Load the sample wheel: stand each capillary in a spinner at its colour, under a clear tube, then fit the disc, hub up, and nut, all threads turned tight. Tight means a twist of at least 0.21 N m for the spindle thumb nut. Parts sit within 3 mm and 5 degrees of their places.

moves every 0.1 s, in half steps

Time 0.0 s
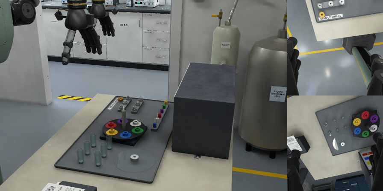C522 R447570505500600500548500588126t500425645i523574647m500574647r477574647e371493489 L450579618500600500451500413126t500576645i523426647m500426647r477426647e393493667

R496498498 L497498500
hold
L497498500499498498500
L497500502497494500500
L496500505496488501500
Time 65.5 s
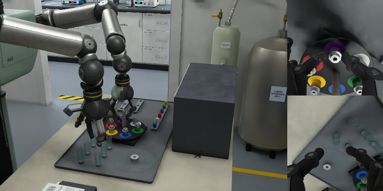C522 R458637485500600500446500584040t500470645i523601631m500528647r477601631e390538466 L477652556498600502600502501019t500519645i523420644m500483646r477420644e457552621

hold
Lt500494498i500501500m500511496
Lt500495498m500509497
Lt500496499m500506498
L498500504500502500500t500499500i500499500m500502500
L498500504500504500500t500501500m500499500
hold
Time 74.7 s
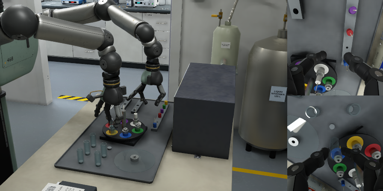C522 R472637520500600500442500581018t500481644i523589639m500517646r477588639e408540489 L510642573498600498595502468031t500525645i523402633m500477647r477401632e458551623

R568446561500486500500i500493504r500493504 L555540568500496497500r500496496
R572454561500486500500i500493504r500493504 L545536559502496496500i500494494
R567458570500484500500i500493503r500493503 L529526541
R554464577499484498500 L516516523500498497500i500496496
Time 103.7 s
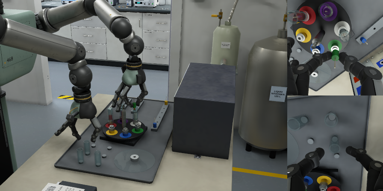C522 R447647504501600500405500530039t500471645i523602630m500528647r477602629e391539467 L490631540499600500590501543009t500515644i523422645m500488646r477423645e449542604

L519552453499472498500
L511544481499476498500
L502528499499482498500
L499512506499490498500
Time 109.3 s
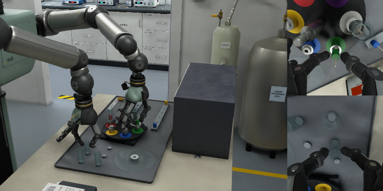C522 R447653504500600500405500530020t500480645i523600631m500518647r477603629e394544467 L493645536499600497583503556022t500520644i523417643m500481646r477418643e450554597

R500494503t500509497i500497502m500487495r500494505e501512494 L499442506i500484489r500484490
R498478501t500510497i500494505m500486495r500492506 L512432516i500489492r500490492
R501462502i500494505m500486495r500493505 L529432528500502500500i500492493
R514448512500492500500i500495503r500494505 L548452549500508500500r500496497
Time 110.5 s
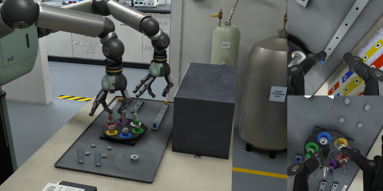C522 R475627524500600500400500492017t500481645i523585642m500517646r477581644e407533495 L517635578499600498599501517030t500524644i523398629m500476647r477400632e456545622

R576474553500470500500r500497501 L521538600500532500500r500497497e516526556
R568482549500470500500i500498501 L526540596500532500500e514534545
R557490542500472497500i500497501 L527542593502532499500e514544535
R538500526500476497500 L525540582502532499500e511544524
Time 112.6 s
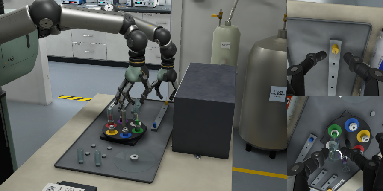C522 R493625536500600500408500461017t500481645i523578645m500517646r477578645e416539521 L528652610499600499596500472030t500524644i523398629m500476647r477397629e460558638

R496522498
R496530498500500503500
R495534496
R496534498
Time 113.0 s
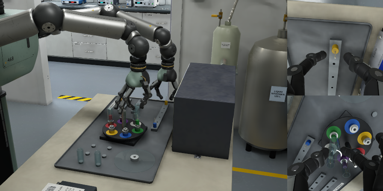C522 R493631536498600500408498461017t500481645i523578645m500517646r477578645e418544523 L528652610499600499596500472030t500524644i523398629m500476647r477397629e460558638

R496534498
R494528499
R494522499
R496516498e508528504
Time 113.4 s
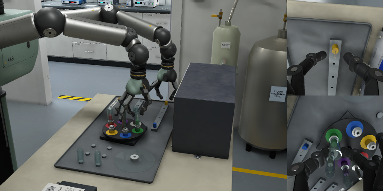C522 R493637536498600500408498461017t500481645i523578645m500517646r477578645e419547522 L528652610499600499596500472030t500524644i523398629m500476647r477397629e460558638

R496512498
R496508498
hold
hold
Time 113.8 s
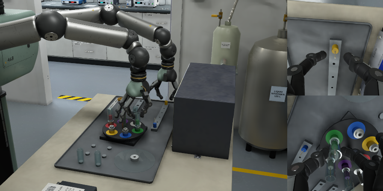C522 R493639536498600500408498461017t500481645i523578645m500517646r477578645e420550522 L528652610499600499596500472030t500524644i523398629m500476647r477397629e460558638

R494498499500502500500t500506498m500490496 L494508499t500499500m500502500
R494498499500504500500t500502499m500496499 L496518501t500496500m500505500
Rt500499500m500501500 L496522501t500492500m500508500
L496520501t500490500
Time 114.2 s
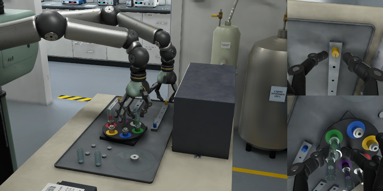C522 R493639536498600500407498463019t500480645i523578645m500518646r477578645e420550522 L528655610499600499596500472023t500521644i523398629m500481647r477397629e460560638

Rt500499500m500501500 L494514499t500498500i500501501m500505499r500501501
R495496496t500499500 L497506500i500499500m500501500r500500501e503524488
R495492496t500497500m500503500 L497502500t500499500m500503500
R496488495t500493500i500508496m500507500r500508496 L494500499t500499500m500501500
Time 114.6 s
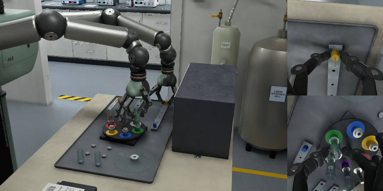C522 R493639535498600500407498463022t500479645i523578645m500519646r477578645e420549522 L528658610499600499596500472016t500518644i523397629m500485646r477397629e461563637

R503492480t500492500i500514493m500508500r500514492 L494496499t500495499i500503502m500507498r500502501
R511498459499502498500i500514492r500514492 L494492499t500499500i500501500m500502500r500499499
R516502432t500496500i500513491m500504500r500513491 L496478498
R512506415502504499500i500512491r500511492 L495462496t500497499i500500501m500505498r500498498
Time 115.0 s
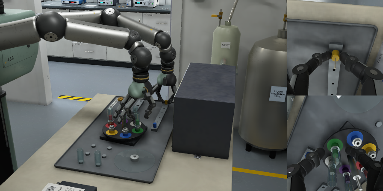C522 R496638527498600499407498464037t500472645i523592637m500527647r477593636e420551521 L528656610500600499596500472013t500517645i523399630m500486647r477400632e461562638

R492510408r500509493 L482442483t500493497i500502502m500511495r500502502
R466510410499504498500i500506495e490500425 L466428466t500491497i500506505m500513494r500506505
R440508425 L448428449t500492497i500506505m500512495r500507505e489452509
R418510440500502500500 L434438440t500492497i500506505r500507505e489456506
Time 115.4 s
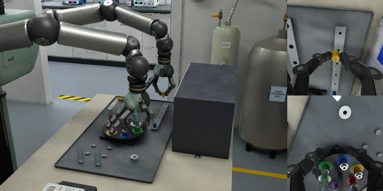C522 R491641508499600500406499466039t500471645i523602630m500528647r477602630e416549503 L522642603500600499596500472010t500515644i523403633m500488645r477405636e459552641

R411510450502502499500r500501499 L426450433i500507505m500512495r500505504e490462500
R409510454500502497500 L421458434i500507505r500507504e489464496
R412512452500504500500 L417462435i500507504e488464494
R417512448 L411468437i500507504e487462490
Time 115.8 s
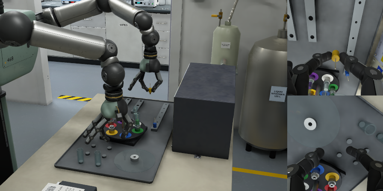C522 R471644497500600500405500469039t500471645i523602629m500528647r477602629e403544478 L505633588500600499596500472010t500515644i523411639m500488645r477414641e456543643

R431512447500502500500 L411474440i500507504r500505503e489468489
R445510452 L408476440i500507504r500506503e487466483
R465508464500502500500 L408480440i500507504e488470474
R481506479 L412484439e493482468
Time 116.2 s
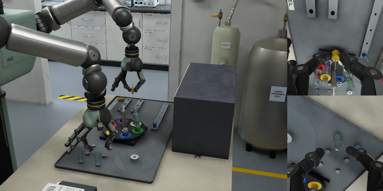C522 R460646487501600500405500470039t500471645i523602629m500528647r477602629e393544467 L485627575500600499596500472010t500515644i523419644m500488645r477419644e453535640

R491504492498502501500 L418488430498500501500r500503501e496492455
L427494422
L442500408
L459506401
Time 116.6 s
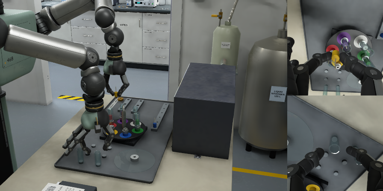C522 R459647486500600499404500471039t500471645i523602629m500528647r477602629e393544466 L469626557500600499596500472010t500515644i523422645m500488645r477422645e452534627

L476518397
L490530399
R498498501 L499542420
L501552446
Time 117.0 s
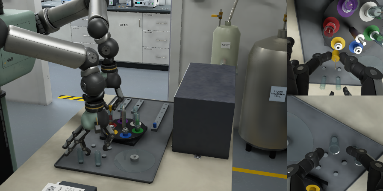C522 R459647485500600500404500471039t500471645i523602629m500528647r477602629e393544466 L466633536499600499596501472010t500515644i523422645m500488645r477423645e449540606

L502546476
L501532494
L500514503
L498504504499500498500
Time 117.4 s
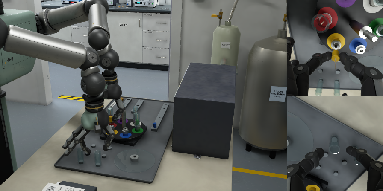C522 R459647486500600499404500471039t500471645i523602629m500528647r477602629e393544466 L467641532499600499596501472010t500515644i523422645m500488645r477423645e449545602

hold
hold
hold
hold
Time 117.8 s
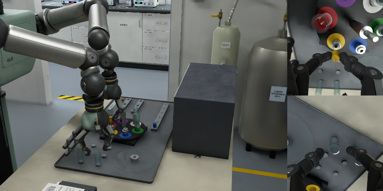C522 R459647485500600500404500471039t500471645i523602629m500528647r477602629e393544466 L467641532500600499596500472010t500515644i523422645m500488645r477423645e449545602

R502496506 L501498507
L502498509
R499498506
hold
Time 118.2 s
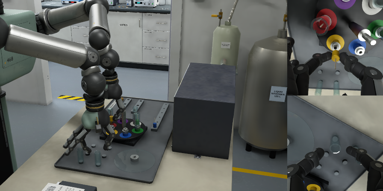C522 R459647486500600499404500471039t500471645i523602629m500528647r477602629e393544467 L467641533500600499596500472010t500515644i523422645m500488645r477423645e450545603

hold
hold
L498508501
L497516502500500503500
L498518504
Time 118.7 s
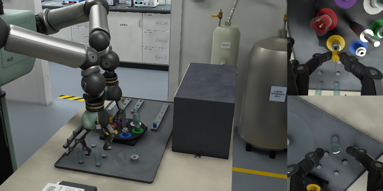C522 R459647486500600500404500471039t500471645i523602629m500528647r477602629e393544467 L467642532499600499596501472010t500515644i523422645m500488645r477423645e450546602

L500516503
L500514503e499504496
L497512502
hold
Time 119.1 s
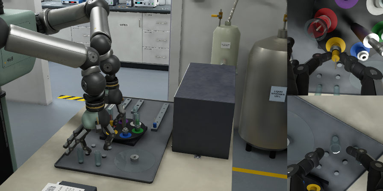C522 R459647486500600500404500471039t500471645i523602629m500528647r477602629e393544467 L467646532498600499596501472010t500515644i523422645m500488645r477423645e450547602

hold
L500498503
hold
Rt500502500m500498500 Lt500494498m500509497
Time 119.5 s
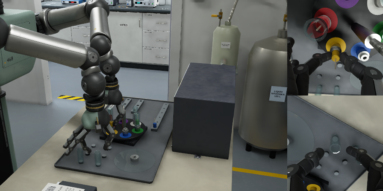C522 R459647486500600500404500471039t500471645i523602629m500528647r477602629e393544467 L467646532498600499596501472010t500515644i523422645m500488645r477423645e450548602

R498508504t500505500m500495500 L498498504498502501500t500498499m500503499
R498518504t500508500m500492500e506526495 L498498504498504501500t500501500m500499500
R497522502t500504500m500493500e507534492 L500500503500504500500
R498522501t500504499i500499501m500495499r500499501 Lt500501500
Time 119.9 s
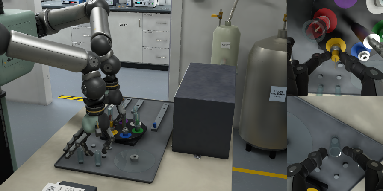C522 R459651486500600499404500471026t500476645i523602629m500521647r477602629e394548466 L467646532498600498595502470013t500517644i523422645m500486646r477423645e450548602

R498514501t500501500i500501500m500499500r500501500 L497498502t500501500m500499500
R498506504t500504500m500497500 L497496502t500503500m500497500
Rt500504500 L498492504t500508500i500492496m500491500r500492496
Rt500502500m500499500 L498484504i500486492r500484491
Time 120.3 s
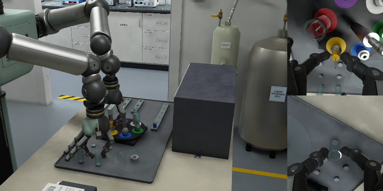C522 R459653486500600499404500471021t500479645i523603629m500519647r477602630e394549465 L467645533498600499595502470022t500521644i523418643m500481646r477419643e450547602

Rt500503499i500498502m500494498r500499500 L500464503500504500500t500505501i500483489r500483490
R498494501t500506498i500495505m500489496r500497502 L506442505500510500500i500485489m500497501r500485490
R498480501t500509497i500494505m500485495r500494505 L525426516499516498500i500489492r500490492
R499462506i500493505m500487495r500494505 L543424530499520498500t500501500i500493494r500493494
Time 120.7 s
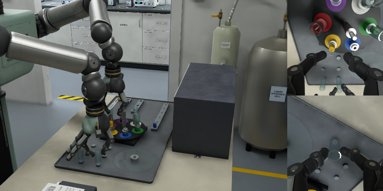C522 R459650486500600499404500471018t500480644i523598633m500516646r477595636e394548465 L471632534499600498592501461030t500525645i523400631m500477647r477401632e448540604

R503442523500504500500t500509497i500494505r500495503 L561440546500522500500
R506430544500510500500i500493505r500496502 L574464559500520500500i500499499r500497498
R510434565500516500500i500493504r500497502e517464535 L577490567500520500500i500496496
R512440581500518500500t500509497i500493504r500493504e525466546 L578508568500520500500i500496496
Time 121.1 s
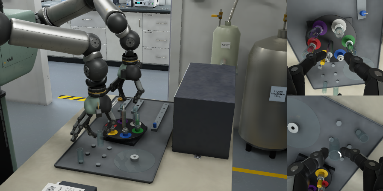C522 R461636497500600500402500479018t500480644i523589639m500516646r477590639e395541469 L488627547498600499585501447031t500525645i523400632m500477647r477397629e449535610

R514446590500520500500i500493504 L578526556500520497500i500496496
R515450595500520500500i500493504r500495503e532474558 L581540539500522497500
R515458595500520500500i500493504r500496502e534472567 L578556513500522500500e509570450
R515464595500520500500e532470574 L569568495502520499500e503596429
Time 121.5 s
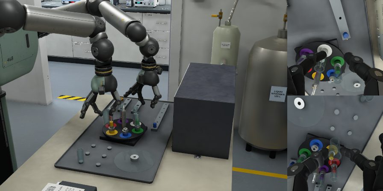C522 R465626518500600499400500495018t500480644i523582643m500516646r477583643e401535481 L506637553498600499575501434031t500525645i523400632m500477647r477397629e451544607

R514474590500520500500i500496502m500488496e531480570 L549574488500520497500e497598434
R512484577500520500500r500497501e528496556 L524570489500522497500e495584451
R506496554500516500500 L508552497500518497500e498560471
R502504529502512499500 L499532498499512498500e497532487
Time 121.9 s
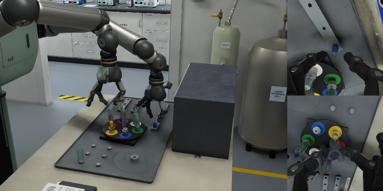C522 R468624532500600499400500508018t500481644i523579645m500516646r477579645e406532493 L512650552499600499565500424031t500525645i523400632m500477647r477397629e451560597

R499506511i500499500r500498501 L496514501499506498500e495516494
hold
hold
hold
hold
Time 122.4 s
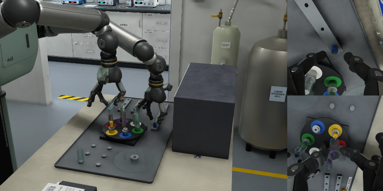C522 R468625533501600500400501510018t500481644i523578645m500516646r477577645e407533493 L511652551500600499563500423031t500525645i523400632m500477647r477397629e451561597

hold
R497498500 L494498502
R496498498
L492498503
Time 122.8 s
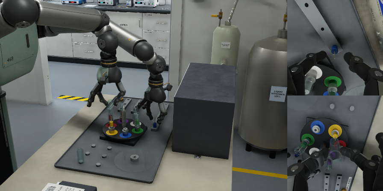C522 R467625532501600500400501510018t500481644i523578645m500516646r477577645e406533493 L511652551500600499563499423031t500525645i523400632m500477647r477397629e451561598

hold
hold
R498498501 L497498502
R498504501500502503500
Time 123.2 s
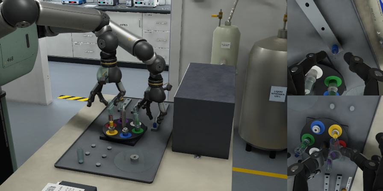C522 R468624532500600500400500510018t500481644i523578645m500516646r477577645e406533493 L511652551500600499563499423031t500525645i523400632m500477647r477397629e451561598

R496516501
R496528501500500503500
R497534500
R498536501
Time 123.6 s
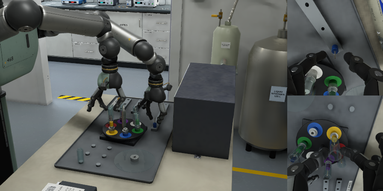C522 R467631532498600500401498510018t500481644i523578645m500516646r477577645e408536493 L511652551500600499563499423031t500525645i523400632m500477647r477397629e451561598

R498534501
R497530502
R497526502
R497520500
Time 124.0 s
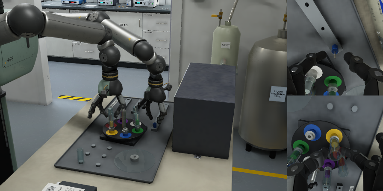C522 R467638533498600500401498510018t500481644i523578645m500516646r477577645e410540493 L511652551500600499563499423031t500525645i523400632m500477647r477397629e451561598

R497516500
R497510500
hold
hold
hold
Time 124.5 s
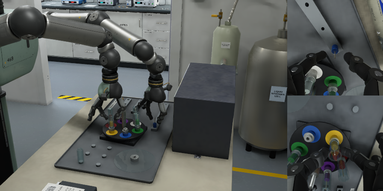C522 R467640532498600500401498510018t500481644i523578645m500516646r477577645e410542493 L511652551500600499563499423031t500525645i523400632m500477647r477397629e451561598

R498498501500502500500t500504499m500494498 L495510504t500497500i500497497m500504500
R498498501500504500500t500501500m500499500 L495520504t500493500m500507500
Rt500499500m500501500 L495524504t500490500m500510500
L497522502t500495500i500497497m500506500
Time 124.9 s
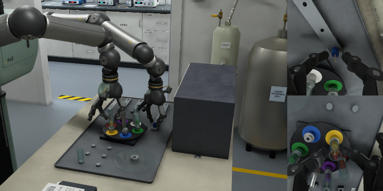C522 R467640532498600500401498512020t500480645i523578645m500518646r477577645e410542493 L511655552500600499563499423020t500520645i523401632m500483647r477397629e451563598

Rt500499500m500501500 L496516501t500495500m500505500
Rt500499500 L496508501t500498500m500503499
R496492501t500495500i500502499m500505500r500502499 Lt500495498i500498498m500508497r500502501
R497484500t500491500i500512494m500509500r500513493 Lt500492497i500501501m500513495r500505504
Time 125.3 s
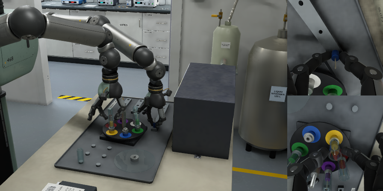C522 R467639532498600500401498512024t500478645i523578645m500520646r477578645e410542493 L511658551500600499563499423012t500516645i523401633m500487646r477398630e451565597

R497468500i500517491r500519489 L495498504t500491496i500504503m500514494r500506505
R492456493t500495500i500516490r500518488 L495494504i500506504m500514494r500506505
R482462473i500511492r500512491 L495478504i500506504r500506505
R469476450i500504496r500508494 L497462502t500492497i500507504r500507505
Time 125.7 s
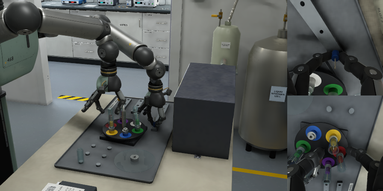C522 R466632530498600500401498512039t500471645i523595636m500527646r477597633e407537490 L511656552500600499563499423009t500515644i523408637m500488646r477405636e451563598

R457496432r500505496e463490443 L496448501500492500500i500507504r500507505
R453514420500498500500i500504497e457498435 L493438501500482500500i500507504r500507504
R452526418 L490434503500472500500i500507504r500506504
R450532420499500498500i500505496 L482434506500466500500i500507504r500505503
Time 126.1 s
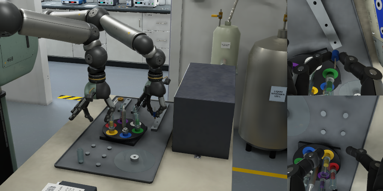C522 R456634513499600500401499511039t500471645i523597634m500528646r477602630e398537476 L511644551500600499572499431009t500515644i523416642m500488646r477413641e451556599

R452536421499500498500i500504496 L473442508501464502500i500506503r500505503
R454538427i500504496 L469454509501464502500r500502501
R460536435 L466462506500464500500
R467530447i500502498 L465466504500464500500r500501500e501470524
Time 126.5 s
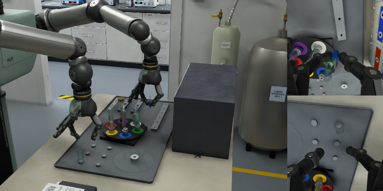C522 R446643496500600500401500511039t500471645i523598633m500528646r477602630e387542463 L505633552500600499589499454009t500515644i523421645m500488646r477417643e452548605

R477522464500498500500 L466468501500464500500e495468514
R485514481 L466472496500466500500i500501500r500502501e494476505
R493506491499500498500i500506495 L470476490498464501500r500503501e492480496
L472480486498464501500e491484489
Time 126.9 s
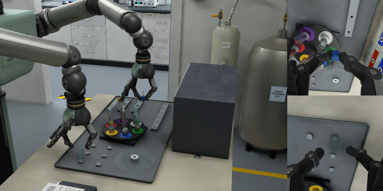C522 R443647490500600500401500510039t500471645i523597634m500528646r477602630e383544459 L498626550500600499598499480009t500515644i523422645m500488646r477419644e451541609

Ri500506494 L474482482501464502500e487488480
Ri500502498 L478484479501464502500r500502501e484490472
R498498504i500502498 L480488475500464500500e485494474
L481490472500464500500e485498474
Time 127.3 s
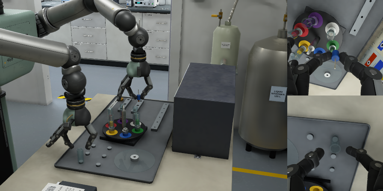C522 R443647490500600500401500510039t500471645i523600631m500528646r477602630e383544459 L494623545500600499600500507009t500515644i523422645m500488646r477422645e448538605

L481492472500464500500
L482494473500466500500
L481498472500466500500e486506468
L481500472499464498500e487506470
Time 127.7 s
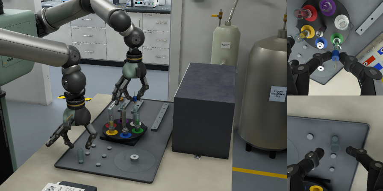C522 R443647490500600500401500510039t500471645i523601631m500528646r477602630e383544459 L490622538500600499594500534009t500515644i523422645m500488646r477422645e445538599

L479504473499464498500e491514472
L478510474498464501500e492516473
L479514476498466501500e492514473
L478518479500466500500e494518479
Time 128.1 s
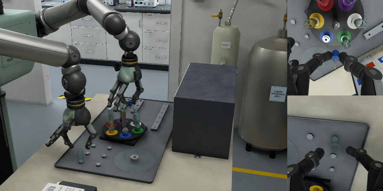C522 R443647490500600500401500510039t500471645i523601631m500528646r477602630e383544459 L486624532500600499581501558009t500515644i523422645m500488646r477422645e443540595

L477526483500464500500
L480534487500464500500
L485538491499464498500
L488538494499466498500e503522490
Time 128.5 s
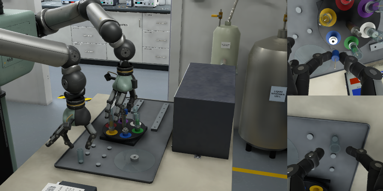C522 R443647490500600500401500510039t500471645i523601631m500528646r477602630e384544459 L482632528500600499562501579009t500515644i523422645m500488646r477422645e444546593

L492536499500466500500e501520492
L494534502500466500500
L497526502498470501500
L498516504498478501500
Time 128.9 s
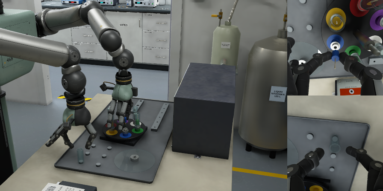C522 R443647490500600500401500510039t500471645i523601631m500528646r477602630e384544459 L481640527500600499540501592009t500515644i523422645m500488646r477422645e445550592

L498506504499488498500
hold
L498498504500500500500
hold
